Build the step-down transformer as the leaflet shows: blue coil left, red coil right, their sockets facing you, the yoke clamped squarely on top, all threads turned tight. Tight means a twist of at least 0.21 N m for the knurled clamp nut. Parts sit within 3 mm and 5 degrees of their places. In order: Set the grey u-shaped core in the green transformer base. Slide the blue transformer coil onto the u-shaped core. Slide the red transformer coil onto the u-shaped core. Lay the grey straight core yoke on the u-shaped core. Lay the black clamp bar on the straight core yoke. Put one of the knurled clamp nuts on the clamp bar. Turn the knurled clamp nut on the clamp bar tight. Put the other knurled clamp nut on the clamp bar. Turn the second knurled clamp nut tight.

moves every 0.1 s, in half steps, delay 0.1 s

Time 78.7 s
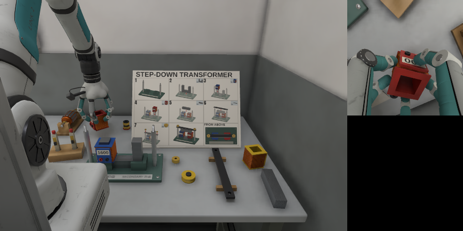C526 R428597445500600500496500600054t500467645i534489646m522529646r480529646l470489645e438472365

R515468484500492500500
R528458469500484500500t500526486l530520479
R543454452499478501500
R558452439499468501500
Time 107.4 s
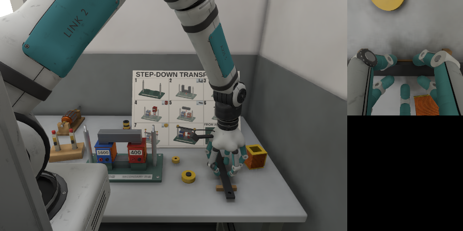C526 R545613389506600500580495560047t500465646i533489647m517525647r483523646l474492647e491473345

Rm497495500r502496501l506501500
Rm497494499r502496500l507501499
Rm497494499r503496500l507501499
Rm497494499r504496500l507501499
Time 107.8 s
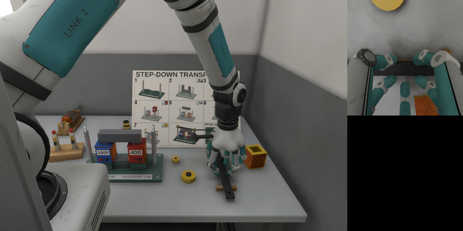C526 R545613389506600500580495560041t500464646i533489647m514521647r486519647l477494648e491473345

Rm497494500r503496500l507501499
Rr503496500l508501499
Rm497494499r503495500l508501499
Rm496493499r503495500l508501499
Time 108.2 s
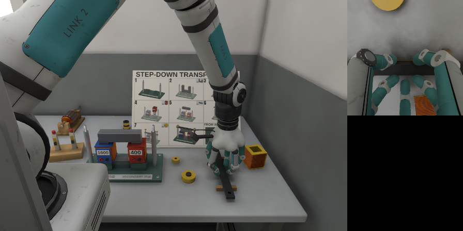C526 R545613389506600500580495560034t500464647i533488647m511518648r489515647l481496648e491473345

Rm497493498r503495499l509501498
Rm497492498r504495499l510500498
Rm497492499r504495500l510500498
Rl511501500
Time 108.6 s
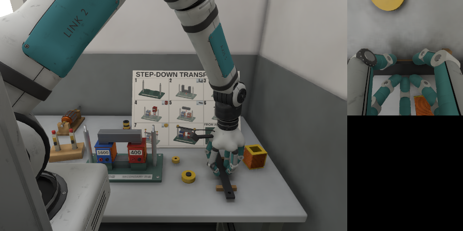C526 R545613389506600500580495560027t500464647i534487647m508514648r493510647l485498649e491473345

Rt500501500m497492499r504494502l511501500
Rm495490500r504493501
Rt500503499i496504498m494489497r505492497l512501494
Rt500508497i490506496m492487490r507489489l518503489
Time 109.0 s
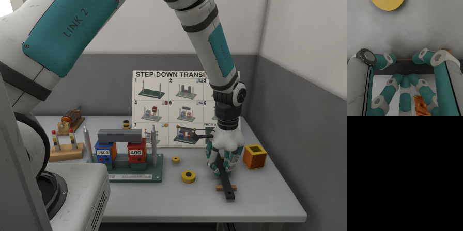C526 R545613389506600500580495560025t500463647i534487647m507512651r495508651l487498652e491473345

Rt500512496i484508494m489483485r510485485l523506485
Rt500513496i484509494m488483485r510486485l524507485
Rt500512496i484509494r508488488
Rm489483487l523505486
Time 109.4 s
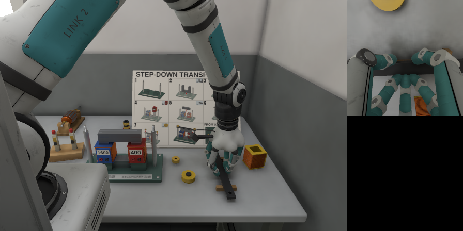C526 R544613389506600500580495560020t500464647i533486647m507510649r498505647l489498651e491473345

R499494499i485510494
R499484499
R499472499
R499458499
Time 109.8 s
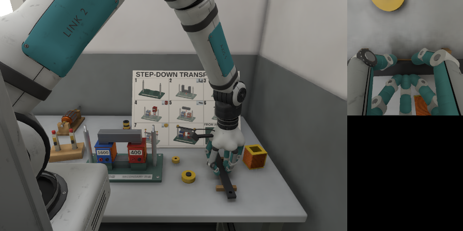C526 R545612389506600500580495560020t500465646i533486647m507511649r498505646l489499650e490472345

R499454499
R499458499
R500472497
R500486497
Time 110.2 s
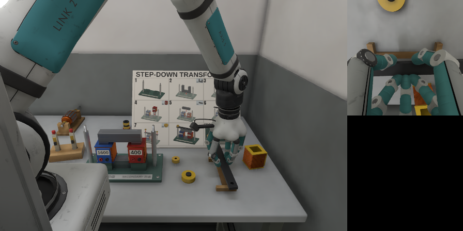C526 R544603389506600500580495560020t500465646i533486647m507511649r498505646l489499650e487468342

hold
hold
R496484498500496500500
R492466500500492500500
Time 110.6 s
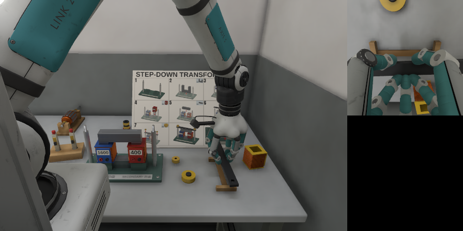C526 R545602389506600500580495560020t500465646i533486647m507511649r498505646l489499650e486467341

R477446502500484500500i486511494
R462434503499476501500
R440428506497466500500
R425430507497458500500
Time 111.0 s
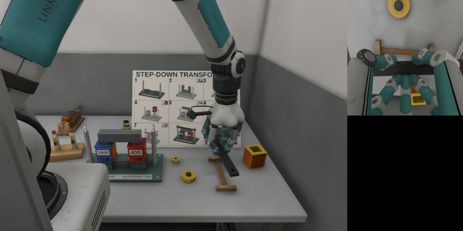C526 R541593390506600501574495567020t500465646i533486647m507511649r498505646l489499650e480462337

R415434508499452501500
R415442508499450501500
R416452509499450501500
R416458509497450503500
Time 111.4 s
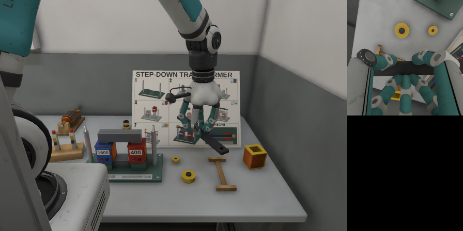C526 R523577392506600501544496590020t500465646i533487647m507511649r498505646l489499650e465454329

R416462509497450503500
R415466508499450501500
R412470508500452503500
R410472509500452503500
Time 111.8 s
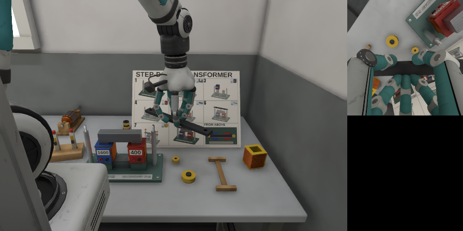C526 R504569394505600502507498600020t500465646i533487647m507511649r498505646l489499650e455451321

R406476510499450501500
R400482510497450503500
R396492511498454504500
R398504513500458503500
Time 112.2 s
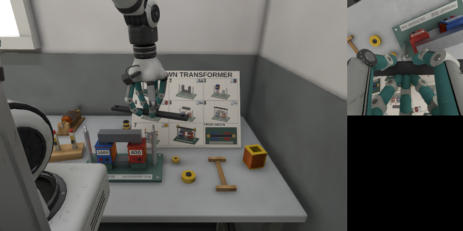C526 R483564396504600502470499596020t500465646i533487647m507511649r498505646l489499650e449449314

R412520510500466503500i486512494
R433536507500474503500
R460540504500486503500
R483536502
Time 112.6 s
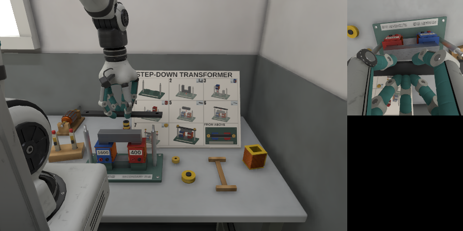C526 R464568398502600502446499584020t500465646i533487647m507511649r498505646l489499650e447449314

R497520500501500501500
hold
hold
R501498499
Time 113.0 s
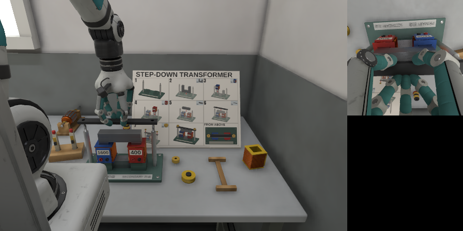C526 R461574399502600502445499583020t500465646i533487647m507511649r498505646l489499650e447449317

hold
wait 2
R504500499
hold
hold
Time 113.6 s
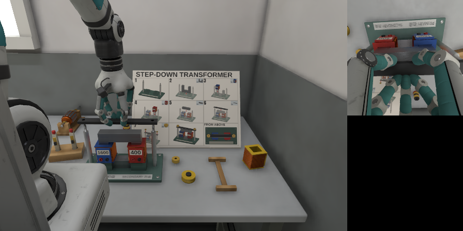C526 R462574399501600503445499583020t500465646i533487647m507511649r498505646l489499650e447449317

hold
R501504499500498500500
R501510499500496500500
R503514497
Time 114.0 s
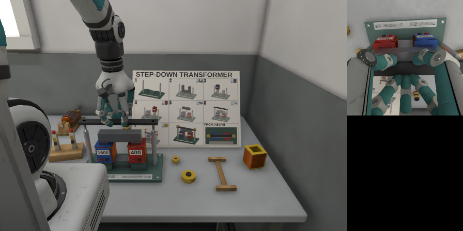C526 R462575399501600503444499583020t500465646i533487647m507511649r498505646l489499650e447449318

R502514496
R500508497
hold
hold
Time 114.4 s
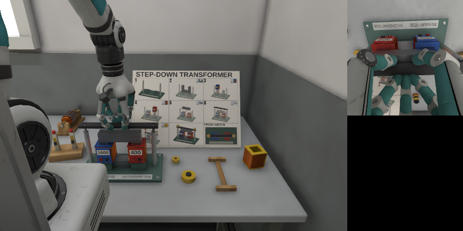C526 R462577399501600503443499582020t500465646i533487647m507511649r498505646l489499650e447450319

R501506499499500501500
R501514499
R501516499
R501512499
hold
